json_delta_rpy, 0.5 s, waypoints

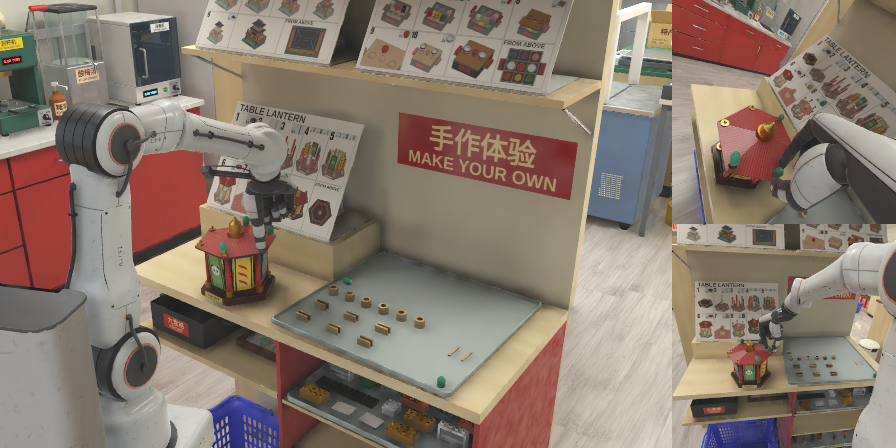R 593 -72 158, 0 -1 -100, 97 25 0, 10, tips 21 44 176, 22 89 178, 9 62 104, -14 58 91, -30 55 83. Base. Camera -814 -572 831, 90 21 -39, 22 -97 0

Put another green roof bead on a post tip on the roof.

{"arm": {"position": {"x": -15.5, "y": -26.2, "z": 35.2}, "rotation": {"roll": -0.1, "pitch": -0.1, "yaw": 1.0}, "grip": 0.06, "thumb": {"thumb_x": 0.0, "thumb_y": 1.8, "thumb_z": -0.5}, "index": {"index_x": -0.8, "index_y": 0.0, "index_z": 0.0}, "middle": {"middle_x": -0.7, "middle_y": 0.1, "middle_z": 1.4}, "ring": {"ring_x": 0.0, "ring_y": -0.5, "ring_z": 2.5}, "little": {"little_x": 0.2, "little_y": 0.5, "little_z": 0.6}}, "base": {"forward": -0.1, "left": -0.1, "turn_left": 0.0}}
